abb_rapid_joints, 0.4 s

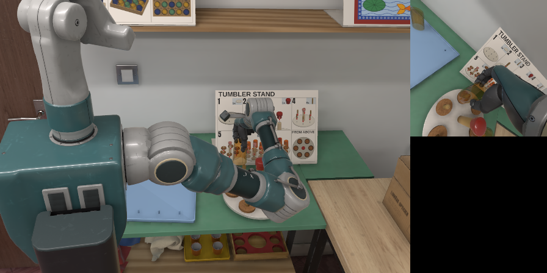R joints 4 55 10 94 56 -68 -3, 506 -470 1096, -3 -1 -100, 100 -1 -3, 40, tips 14 18 124, 23 73 126, 6 73 125, -10 43 56, -22 42 51. Torso joints 918. Base. Camera -535 -111 1867, 81 -18 -56, -19 -98 4
MoveAbsJ [3.9,55.4,9.8,93.7,56.2,-68.4,-2.5], vmax, fine, tool0;
g_MoveTo 40.2;
Set_thumb [14.1,17.9,124.2];
Set_index [23.4,72.9,125.7];
Set_middle [5.8,73.2,125.2];
Set_ring [-10.0,43.0,55.7];
Set_little [-21.8,41.7,51.0];
Set_torso [917.5];
Set_base [0.0,0.0,0.0];

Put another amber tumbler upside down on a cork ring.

MoveAbsJ [10.6,58.4,10.2,73.7,64.1,-65.5,-19.0], vmax, fine, tool0;
g_MoveTo 25.2;
Set_thumb [14.9,33.9,121.3];
Set_index [22.5,63.7,123.4];
Set_middle [5.5,64.8,122.4];
Set_ring [-10.4,42.4,55.8];
Set_little [-21.4,41.6,51.0];
Set_base [0.1,0.0,0.0];
